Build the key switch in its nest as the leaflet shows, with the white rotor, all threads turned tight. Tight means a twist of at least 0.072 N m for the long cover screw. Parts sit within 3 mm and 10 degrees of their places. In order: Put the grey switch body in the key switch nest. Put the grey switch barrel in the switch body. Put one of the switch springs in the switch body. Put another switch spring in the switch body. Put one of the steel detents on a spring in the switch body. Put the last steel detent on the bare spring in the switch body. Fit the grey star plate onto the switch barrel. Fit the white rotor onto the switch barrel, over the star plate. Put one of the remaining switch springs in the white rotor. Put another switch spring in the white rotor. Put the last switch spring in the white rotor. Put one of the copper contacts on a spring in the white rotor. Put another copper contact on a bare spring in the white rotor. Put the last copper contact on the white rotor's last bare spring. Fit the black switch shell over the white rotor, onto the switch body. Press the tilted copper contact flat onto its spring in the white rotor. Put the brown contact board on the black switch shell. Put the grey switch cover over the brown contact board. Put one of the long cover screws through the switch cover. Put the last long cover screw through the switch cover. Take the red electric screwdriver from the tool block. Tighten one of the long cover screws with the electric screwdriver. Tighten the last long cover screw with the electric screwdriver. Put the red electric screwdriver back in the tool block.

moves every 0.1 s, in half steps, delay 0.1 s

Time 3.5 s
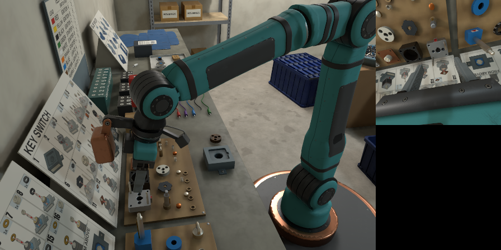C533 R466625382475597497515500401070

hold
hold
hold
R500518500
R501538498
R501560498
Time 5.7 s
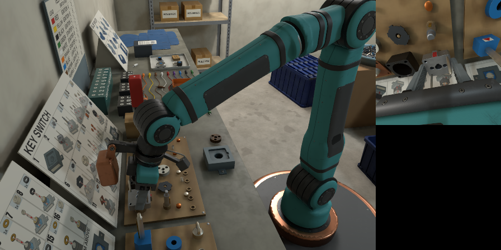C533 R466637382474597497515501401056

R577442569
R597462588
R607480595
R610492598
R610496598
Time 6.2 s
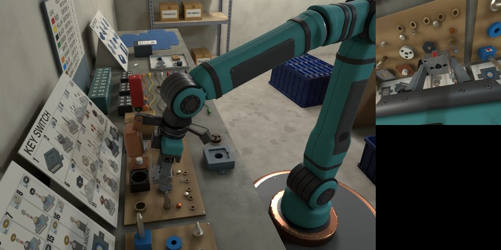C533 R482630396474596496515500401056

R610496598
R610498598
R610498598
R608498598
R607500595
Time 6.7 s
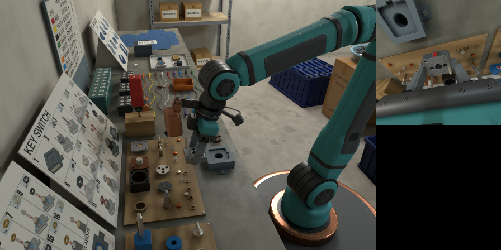C533 R506630418474596496515500401056

R595506585
R581516570
R556518548
R531512528
hold
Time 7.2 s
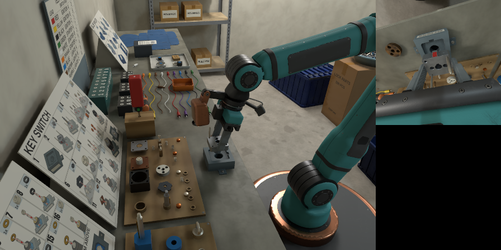C533 R522632431474596496515500401056

hold
hold
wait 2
R502512501
R502526501
R502538501
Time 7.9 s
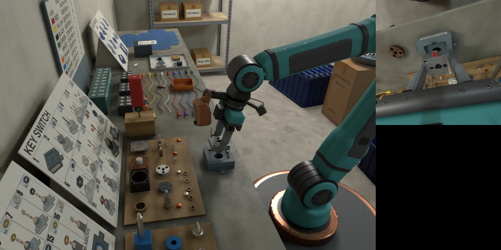C533 R522634432474597497515500401056

R500540500
R500538500
R502536501
R502524501
hold
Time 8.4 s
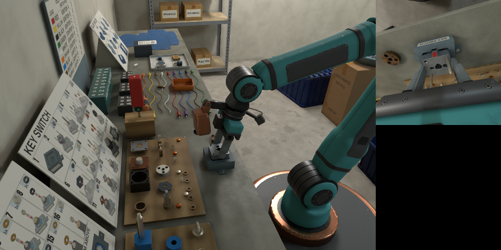C533 R522642432474597497515500401056

hold
hold
R500500500500500500510
R500500500500500500506
hold
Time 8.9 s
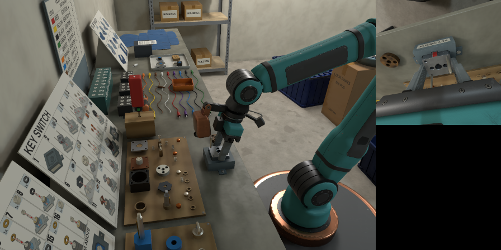C533 R522643432474597497515501401064

hold
R502494501
R502474501
R500450500
R495418494
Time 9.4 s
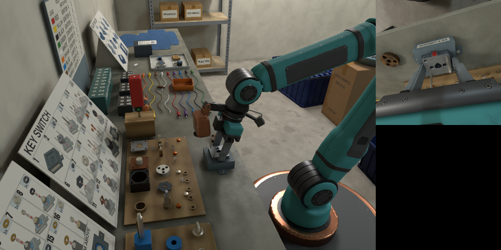C533 R522640432475597497515501401062

R485404481499500498500
R464418454500500492500
R442448424502498488500
R423478404503498484500
R417492394503498484500
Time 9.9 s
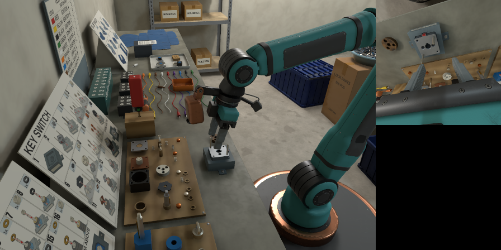C533 R514626422479598497515501401062

R416498391501498484500
R418500392501498484500
R417500394501498484500
R419500394501500484500
R422502399500500485500
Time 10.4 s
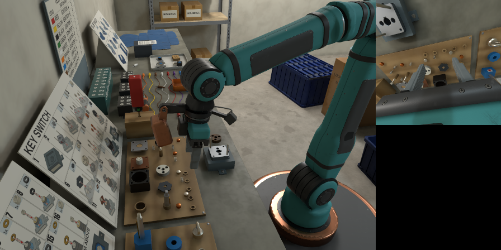C533 R497626400491600499516501401062

R426506405500500485500
R439514419502498488500
R453518436500498492500
R472516460
R487508481499500498500
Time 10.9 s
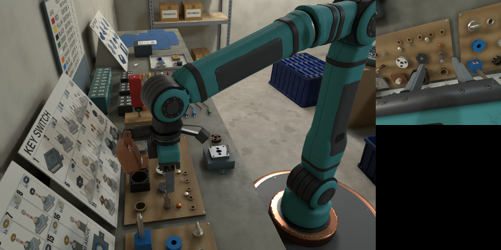C533 R485628384499600500517500401062

hold
hold
hold
hold
R499518502500504500460
R498538501500506500460
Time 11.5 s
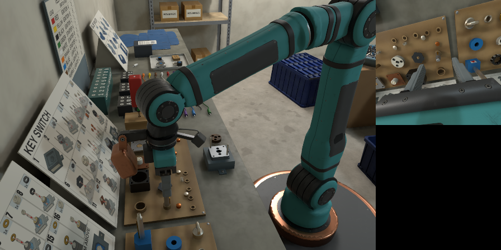C533 R484629383500600500517500401060

R498548501500506500471
R500544500
R502526501
hold
hold
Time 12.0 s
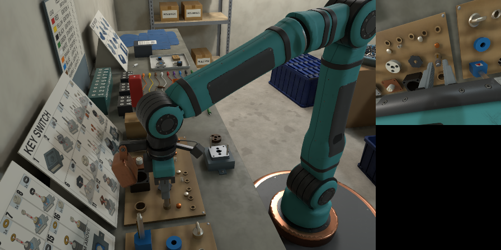C533 R483637383500600500514500401020

hold
R501498502500500500480
hold
hold
R502498501
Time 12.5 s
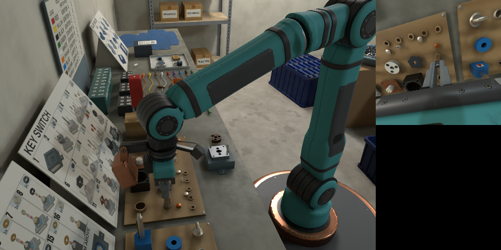C533 R483638383500600500514500401008

R502494501
R502474501
R503450503
R511418512
R522398525
R540398548
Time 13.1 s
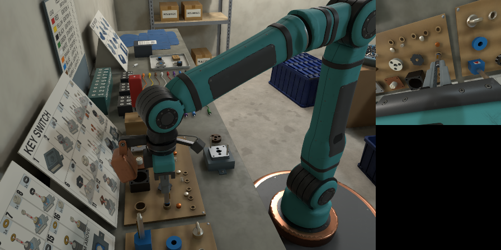C533 R484630384500600500514500401008

R556412569
R571442588
R579468599502498501500
R584486603
R585494605
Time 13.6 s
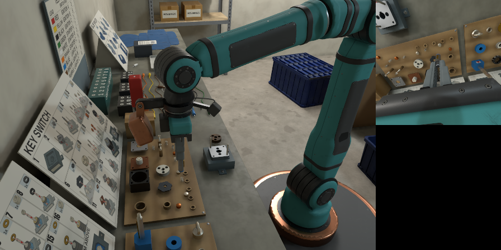C533 R494616397500600499514499401008

R585496605
R585498605
R584500603
R581504600500498500500
R572518587
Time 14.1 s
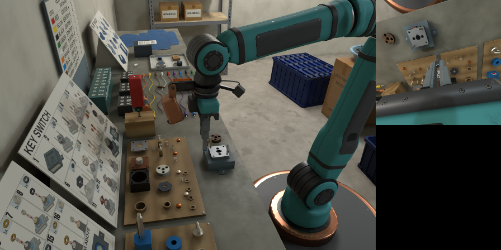C533 R513616420499600500515500401008

R558534572
R536550546
R518556524
R508542509
hold
